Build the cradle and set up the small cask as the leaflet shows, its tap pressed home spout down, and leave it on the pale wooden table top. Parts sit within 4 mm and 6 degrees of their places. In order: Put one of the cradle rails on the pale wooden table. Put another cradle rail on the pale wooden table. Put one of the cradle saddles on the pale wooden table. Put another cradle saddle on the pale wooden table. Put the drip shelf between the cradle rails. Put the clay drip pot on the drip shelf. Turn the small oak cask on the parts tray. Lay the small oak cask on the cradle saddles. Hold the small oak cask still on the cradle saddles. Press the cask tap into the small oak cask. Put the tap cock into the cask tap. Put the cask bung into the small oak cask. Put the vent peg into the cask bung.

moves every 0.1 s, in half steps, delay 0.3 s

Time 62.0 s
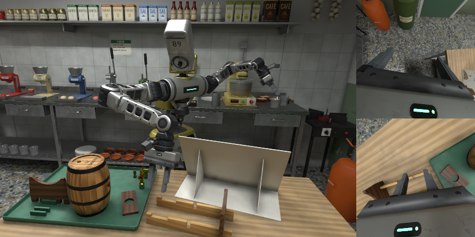C516 R478607409486593467408500539040e430541468 L648558590558578479466500406110e588528667

R406484492500518500500
R394478495500522500500
R391476498500524500500
R391476500502526500500
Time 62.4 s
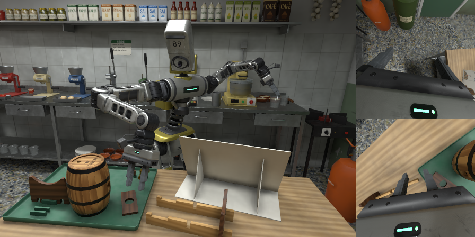C516 R460604408482593469413500549040e419545474 L648558590558578479466500406110e588528667

R393474499502528500500
R394476501500530500500
R395478507500532500500
R406484513502530502500
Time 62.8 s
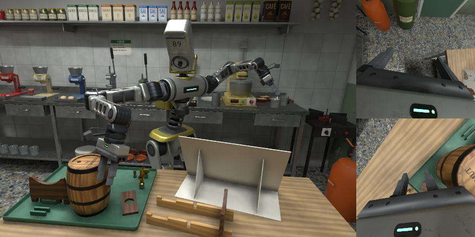C516 R436598407478594474423500564040e410549482 L648558590558578479466500406110e588528667

R425492515502526502500e490518519
R431500521500526500500
R423508533500530500500
R414520546500534500500
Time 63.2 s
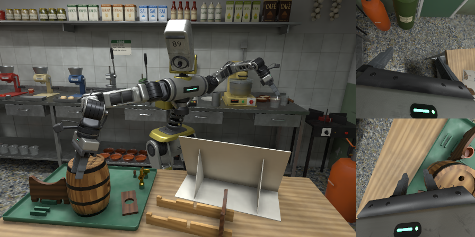C516 R414594410472594480440499580040e405552487 L648558590558578479466500406110e588528667

R416528556500538500500
R420536565502542500500e477532546
R426542572502544498500e479536552
R434546574500544498500e481534553
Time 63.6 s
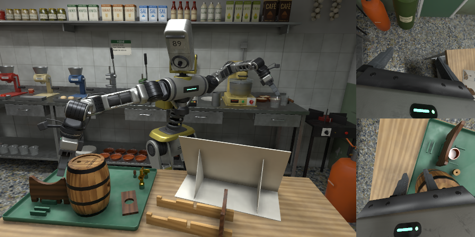C516 R397597418469594487461500592040e401557494 L648558590558578479466500406110e587528667

R441550575500542500500e483528553
R452554562502534500500e489526543
R464554539502522500500e496522528
R477544517500510500500
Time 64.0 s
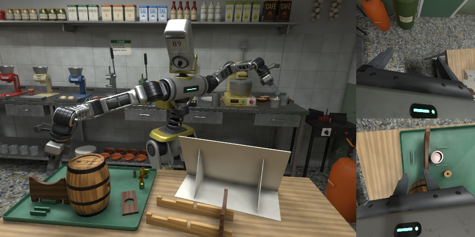C516 R381607434468595498494500600040e396565505 L648558590558578479466500406110e587528667

R487528507
R496514501
hold
R500502500
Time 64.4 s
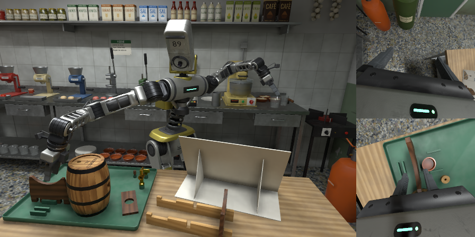C516 R374617442468595503508500600040e395569512 L648558590558578479466500406110e588528667

hold
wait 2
R494516499
R487532499498500498500
R485540499
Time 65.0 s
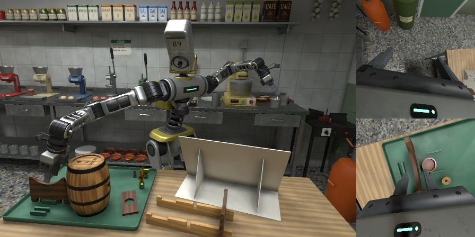C516 R374619442468595503508499600040e395570512 L648558590558578479466500406110e588528667

R488542501
R490534500e505512497
R492524500
R496514501
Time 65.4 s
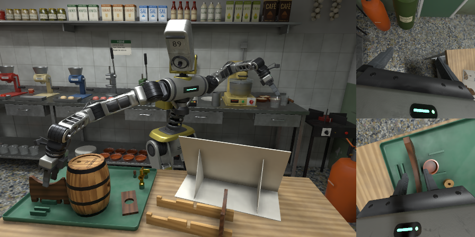C516 R371624442469595502508500600040e395570513 L648558590558578479466500406110e588528667

hold
hold
R500498500500500500460
hold
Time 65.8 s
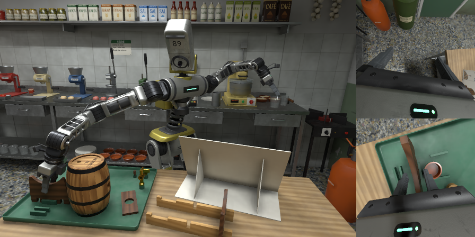C516 R370630442469595502508500600040e396572512 L648558590558578479466500406110e587528667

hold
hold
hold
hold
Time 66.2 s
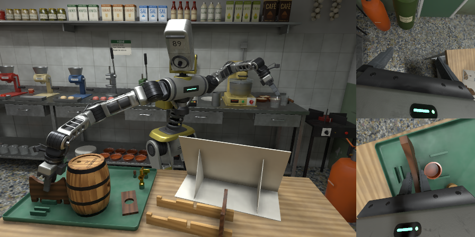C516 R370630442469595502508500600011e396572512 L648558590558578479466500406110e587528667

R500482500
R500462498
R503444487499494504500
R505434468498484509500e499482486
R509440439494470518500e504480472
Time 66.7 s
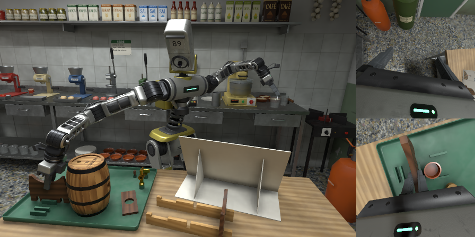C516 R370627442469595502508501600012e396572513 L648558590558578479466500406110e587528667

R513452413492458526500e508474461
R519456402492452530500e511468457
R522456403493452532500e513468456
R526454404495452532500e517468455
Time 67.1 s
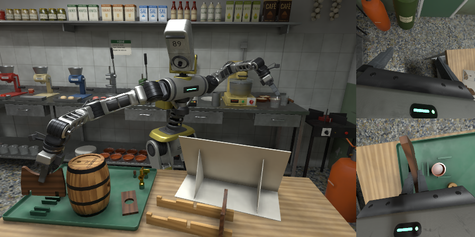C516 R371614432460591493491504599012e395568509 L648558590558578479466500406110e588528667

R530454405499452533500e522470452
R537452408502454534500e527468447
R542452411502456536500e530468450
R551452417505458534500e534468451
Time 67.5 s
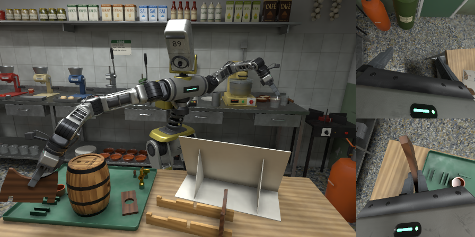C516 R376605410446579472454500589012e398560499 L648558590558578479466500406110e588528667

R561452425508460529500e537470453
R567456444509466523500
R570464464510474516500
R568474483510482506500
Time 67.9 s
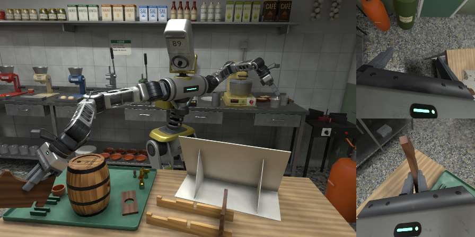C516 R386594391439566456430481569012e405553487 L648558590558578479466500406110e587528667

R565482498510488498500
R577484514511492493500
R591484523512494491500
R600490525514492491500
